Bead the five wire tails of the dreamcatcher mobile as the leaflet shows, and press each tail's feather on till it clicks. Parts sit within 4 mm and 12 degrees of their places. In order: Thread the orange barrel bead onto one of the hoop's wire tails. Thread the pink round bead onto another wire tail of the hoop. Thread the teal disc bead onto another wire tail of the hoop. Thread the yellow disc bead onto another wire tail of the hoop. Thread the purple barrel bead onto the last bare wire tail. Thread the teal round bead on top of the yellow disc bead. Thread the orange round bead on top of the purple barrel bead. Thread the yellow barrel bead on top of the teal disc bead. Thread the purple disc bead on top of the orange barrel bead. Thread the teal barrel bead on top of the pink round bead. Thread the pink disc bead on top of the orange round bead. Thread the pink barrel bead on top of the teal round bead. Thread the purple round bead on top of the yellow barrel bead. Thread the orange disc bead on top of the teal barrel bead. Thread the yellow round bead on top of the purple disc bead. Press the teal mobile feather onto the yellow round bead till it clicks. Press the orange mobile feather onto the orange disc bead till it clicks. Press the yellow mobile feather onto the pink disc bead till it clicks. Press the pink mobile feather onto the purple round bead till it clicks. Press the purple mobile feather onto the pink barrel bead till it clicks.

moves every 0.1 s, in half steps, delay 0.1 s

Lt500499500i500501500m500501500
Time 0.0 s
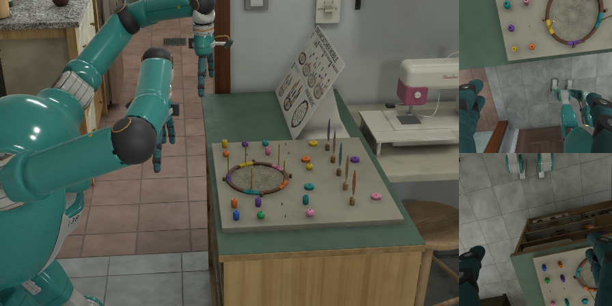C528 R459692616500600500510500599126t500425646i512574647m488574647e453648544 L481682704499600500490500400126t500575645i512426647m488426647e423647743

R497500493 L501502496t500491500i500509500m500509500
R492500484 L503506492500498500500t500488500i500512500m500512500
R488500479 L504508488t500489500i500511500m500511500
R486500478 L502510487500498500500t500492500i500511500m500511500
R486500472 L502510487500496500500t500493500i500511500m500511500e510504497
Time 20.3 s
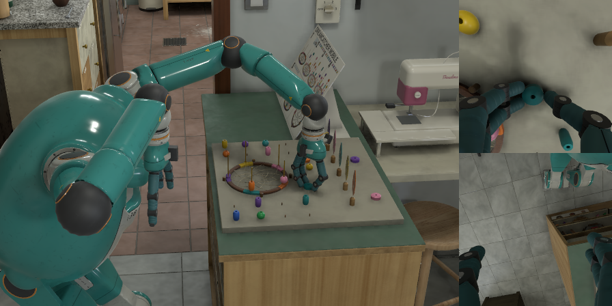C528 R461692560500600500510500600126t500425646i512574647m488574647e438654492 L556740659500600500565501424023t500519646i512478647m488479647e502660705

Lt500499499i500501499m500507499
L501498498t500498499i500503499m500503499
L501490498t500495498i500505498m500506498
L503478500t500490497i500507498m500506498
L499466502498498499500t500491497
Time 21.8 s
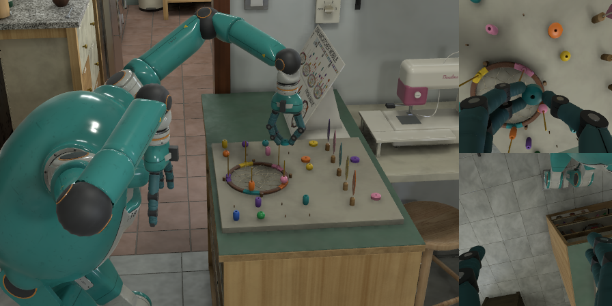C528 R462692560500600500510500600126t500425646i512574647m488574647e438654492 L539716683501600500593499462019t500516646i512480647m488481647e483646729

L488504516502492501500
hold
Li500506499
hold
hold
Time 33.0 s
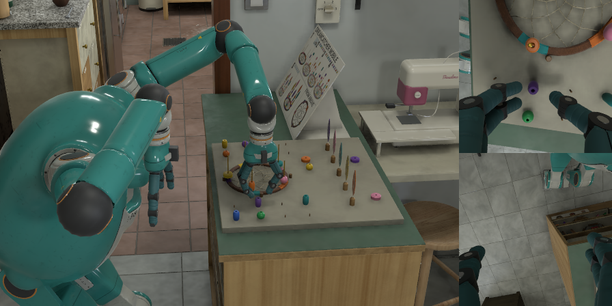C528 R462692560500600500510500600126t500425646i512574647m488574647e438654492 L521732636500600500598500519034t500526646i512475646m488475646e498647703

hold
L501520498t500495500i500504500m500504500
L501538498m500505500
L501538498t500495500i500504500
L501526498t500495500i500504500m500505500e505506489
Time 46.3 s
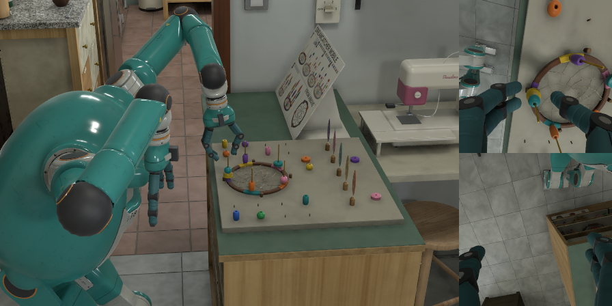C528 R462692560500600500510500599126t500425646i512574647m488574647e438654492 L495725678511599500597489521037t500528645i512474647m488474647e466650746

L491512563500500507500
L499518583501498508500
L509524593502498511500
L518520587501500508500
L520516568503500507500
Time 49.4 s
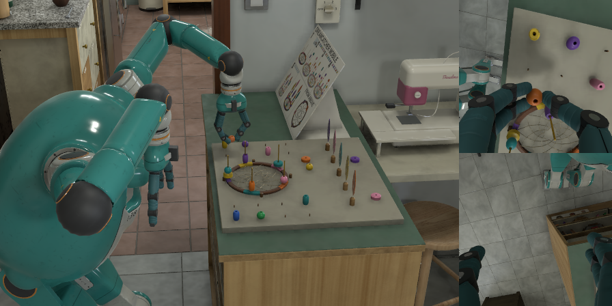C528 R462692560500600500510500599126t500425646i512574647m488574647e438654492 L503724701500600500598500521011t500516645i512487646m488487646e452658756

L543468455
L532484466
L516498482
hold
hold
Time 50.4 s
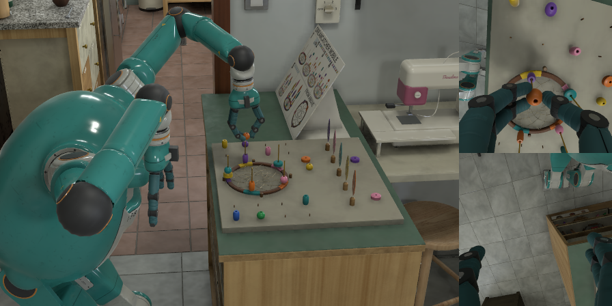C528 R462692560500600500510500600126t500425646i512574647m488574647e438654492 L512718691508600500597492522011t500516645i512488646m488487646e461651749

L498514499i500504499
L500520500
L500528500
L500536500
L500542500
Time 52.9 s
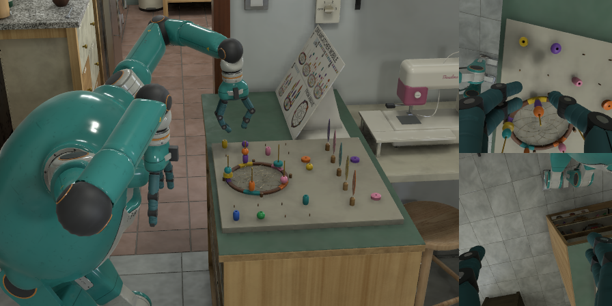C528 R462692560500600500510500599126t500425646i512574647m488574647e438654492 L503719708505600499598495522033t500525646i512475646m488476646e445662758

L473550554501500506500
L481542540501500506500e467520508
L488532526e483514503
L495516511e492508501
hold
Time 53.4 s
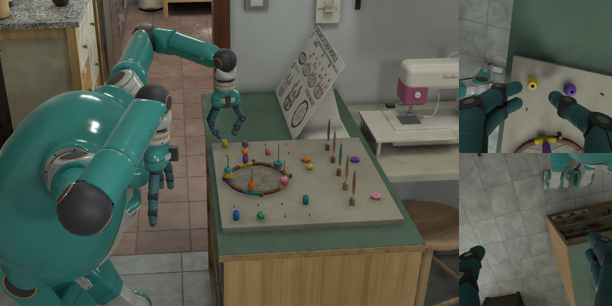C528 R462692560500600500510500599126t500425646i512574647m488574647e438654492 L496731721500600500598500522033t500526646i512475646m488476646e433668761

L501500498
hold
L500504500t500496500i500504500m500504500
L500520500t500495500
L500538497t500495500i500504500m500505500
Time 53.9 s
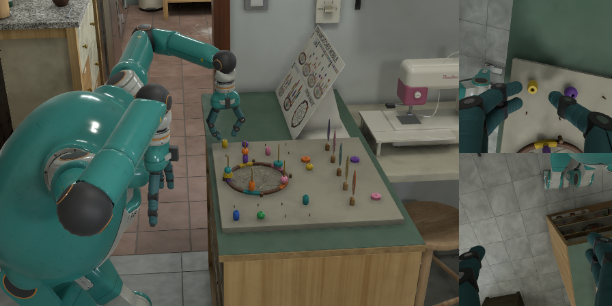C528 R462692560500600500510500599126t500425646i512574647m488574647e438654492 L496732722500600500598500522032t500525646i512476646m488476646e433668761

L498538499t500495500i500504500m500505500
L500526500t500495500i500504500m500505500
L500514500t500495500i500504500m500505500
L500506500t500495500i500504500m500505500
Lt500495500i500504500m500505500
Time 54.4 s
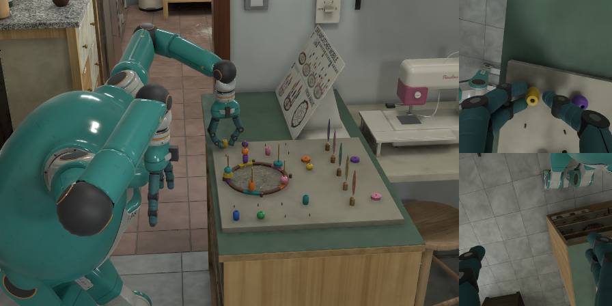C528 R462692560500600500510500600126t500425646i512574647m488574647e438654492 L496740721500600500597500522017t500517646i512482646m488484646e434668761

L500500500t500495500i500504500m500505500
Lt500495500i500505500m500505500
Lt500500499i500499500m500505500
L500494500t500497498i500502499m500502499
L500488500t500493497i500504498m500503498
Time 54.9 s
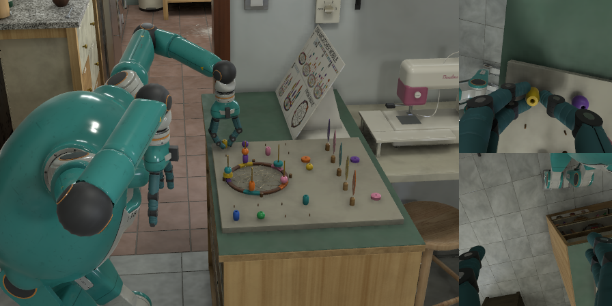C528 R462692560500600500510500600126t500425646i512574647m488574647e438654492 L496740721500600500597500522008t500512646i512486647m488489647e434668761

L500478500t500492497i500506498m500503498
L500468500t500494498i500505498
L503456500m500504498
L506446499
L511432498
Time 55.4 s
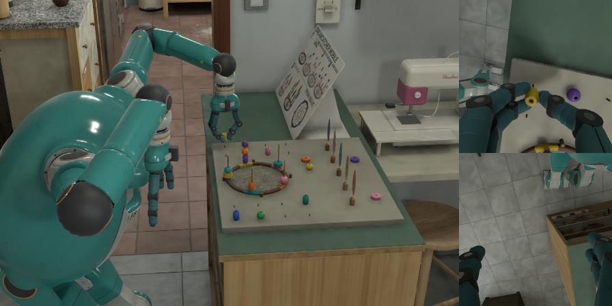C528 R462692560500600500510500599126t500425646i512574647m488574647e438654492 L496733721501600500597499522006t500511645i512486646m488489646e433668761

L516426495e522494496
L516438495e522494496
L514456498t500494497i500505498m500505498
L507478500
L503492500t500494498
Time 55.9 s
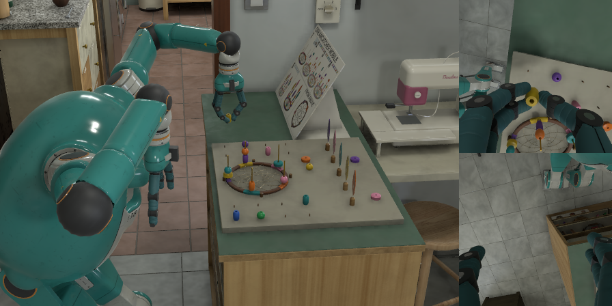C528 R462693560500600500510500599126t500425646i512574647m488574647e438654492 L500716720500600500597500522006t500511645i512486646m488489646e437666761

hold
hold
B501500495
B505500482
B510500464
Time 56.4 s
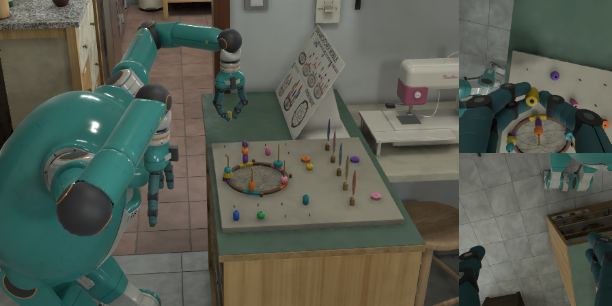C528 R461692560500600500510500599126t500425646i512574647m488574647e438654492 L501715720500600500598500522006t500511645i512486646m488489646e438666760

B515499449
B518499440
B518499439
B515499445
B511499459
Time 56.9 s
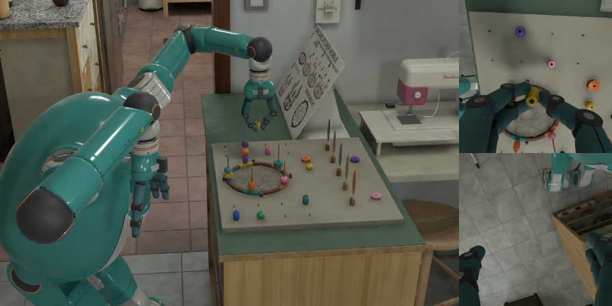C528 R456693548500600500529500596126t500425646i512574647m488574647e420654487 L524715699500600500600500503006t500511645i512486646m488489646e470666750

B506500477
hold
hold
hold
hold
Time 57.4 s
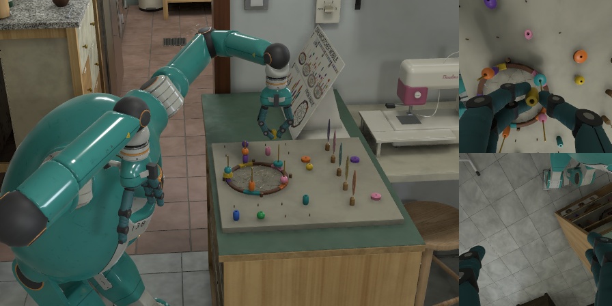C528 R453692544500600500536500593126t500425646i512574647m488574647e412654485 L532715688500600500600500496006t500511645i512486646m488489646e483665744

hold
hold
hold
L507502493
L513504485500502500500
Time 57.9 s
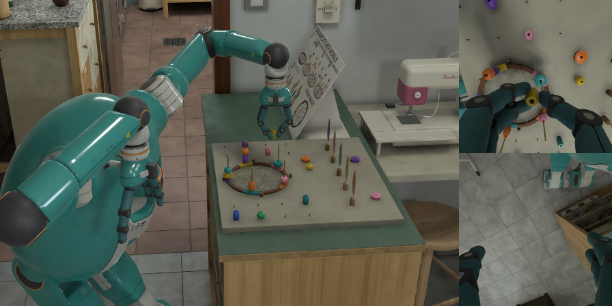C528 R453692544500600500536500593126t500425646i512574647m488574647e412654485 L532715688500600500600500496006t500511645i512486646m488489646e483666744

L516504482
L515502486
L509502491
hold
hold
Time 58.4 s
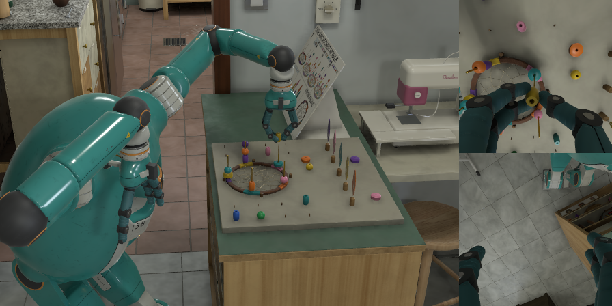C528 R453692544500600500536500593126t500425646i512574647m488574647e412654485 L536716685500600500600500495006t500511645i512486646m488489646e487663741

hold
L503506502500500503500
L506514502
L504518501500500503500
L502518501
L500524500
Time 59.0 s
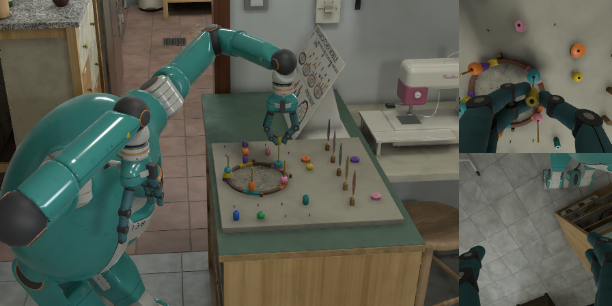C528 R453692544500600500536500593126t500425646i512574647m488574647e412654485 L536719685498600500600502495006t500511645i512486646m488489646e488662741

L500532500
L500548500
L500556500
L498548499
L500532500i500506498
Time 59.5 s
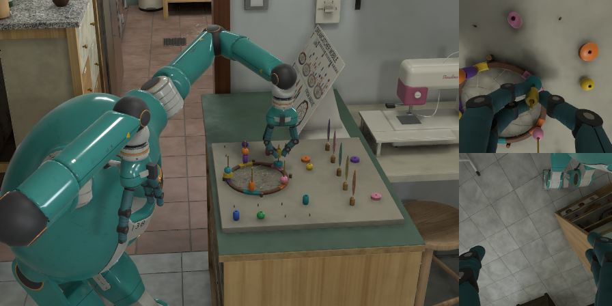C528 R453692544500600500536500593126t500425646i512574647m488574647e412654485 L536730685498600501600502495006t500511645i512486646m488489646e488663741

L500516500
hold
L500500500
hold
Lt500495498i500504499m500503499
L500498500t500498500i500501500m500501500
L500494500t500501500i500499500m500499500
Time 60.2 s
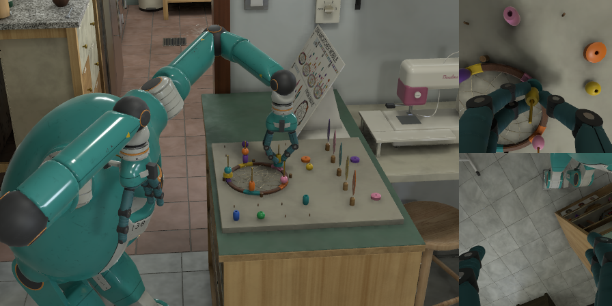C528 R453692544500600500536500593126t500425646i512574647m488574647e412654485 L536734685498600500600502495006t500511645i512486646m488489646e489663740

L500480500t500502500i500498500m500498500
L500464500t500503500i500497500m500497500
L500450500500504500500t500504500i500496500m500496500
L499438502500508500500t500513500i500488500m500488500
L502420501500510500500t500517500i500485500m500484500
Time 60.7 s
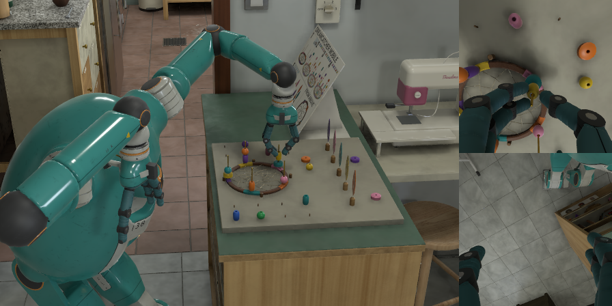C528 R453692544500600500536500593126t500425646i512574647m488574647e412654485 L536726685499600500600501493013t500514646i512483646m488486646e488663741

L509408501500512500500i500490500m500486500
L535418506500514500500i500495500
L565438513502514501500
L587468516500514500500
L598494519500514500500
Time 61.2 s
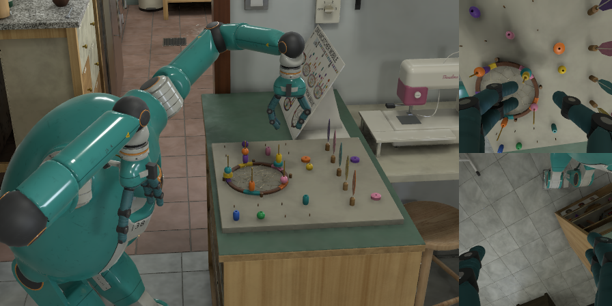C528 R453692544500600500536500593126t500425646i512574647m488574647e412654485 L544705687499600500598501482044t500531646i512470647m488470646e492659738

L604506521501514498500e546474457
L604508521501514498500
L604506521500514497500
L604512521500514497500
L606514520500514497500
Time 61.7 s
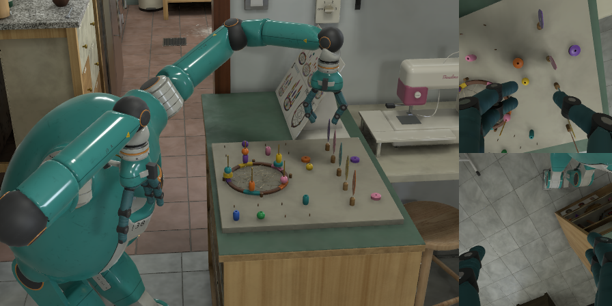C528 R453692544500600500536500593126t500425646i512574647m488574647e412654485 L571705693498600500595502469044t500531646i512470647m488470646e505653725

L601522521501514498500
L583548515501514498500
L556576511501514496500
L531592508501514496500
L511592505500512497500e509528501
